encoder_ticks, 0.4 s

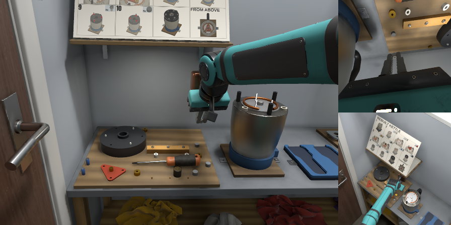R joints -33 -20 127 -8 43 14, 483 250 121, 47 19 -86, -41 91 -2, 12. Base. Camera -226 185 451, 89 22 -41, 25 -97 3
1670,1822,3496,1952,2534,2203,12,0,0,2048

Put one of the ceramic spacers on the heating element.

1688,1718,3478,1962,2652,2204,9,0,0,2048
